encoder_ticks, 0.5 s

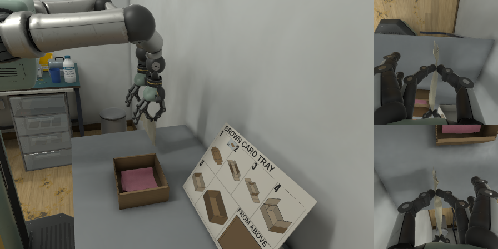R joints 102 20 -114 94 -70 11 -13, 534 -94 179, -3 0 -100, -100 6 3, 0, tips 0 -10 145, 23 78 145, 0 6 147, -23 78 145. L joints 102 20 -114 93 -70 10 -21, 544 94 181, -1 0 -100, 100 -6 -1, 0, tips 0 11 145, 23 -77 145, 0 -6 147, -23 -78 145. Torso joints 792. Base. Camera 222 -1063 670, 39 80 -45, 91 -40 8
3207,2276,749,3119,1257,2172,1898,0,0,-10,145,23,78,145,0,6,147,-23,78,145,3205,2271,752,3102,1253,2165,1808,0,0,11,145,23,-77,145,0,-6,147,-23,-78,145,792,0,0,2048

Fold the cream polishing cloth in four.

3202,2307,783,3298,1242,2115,2024,0,0,-3,142,23,78,145,0,-6,141,-23,78,145,3210,2348,773,3315,1241,2100,1945,0,0,3,142,23,-78,145,0,6,142,-23,-78,145,792,0,0,2048
